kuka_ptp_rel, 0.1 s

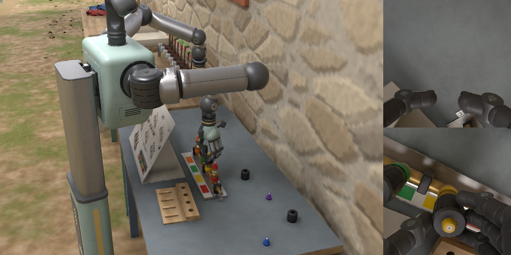R joints 94 18 -115 118 -67 -8 -102, 390 -65 117, 1 -2 -100, 33 -94 2, 31, tips 0 -23 145, 23 18 146, 0 25 147, -23 17 146. L joints 112 47 -128 93 -67 13 -97, 559 345 198, 1 0 -100, 63 -77 1, 20, tips 0 20 129, 23 -102 129, 0 -18 130, -23 -102 129. Torso joints 857. Base. Camera -346 -1374 1006, 40 80 -45, 89 -45 0

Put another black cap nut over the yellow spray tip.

R: PTP_REL {A1 -0.95, A2 0.41, A3 1.12, A4 -0.13, A5 -1.12, A6 -0.58, A7 11.37}
R: GRIP(15.5)
L: GRIP(20.2)
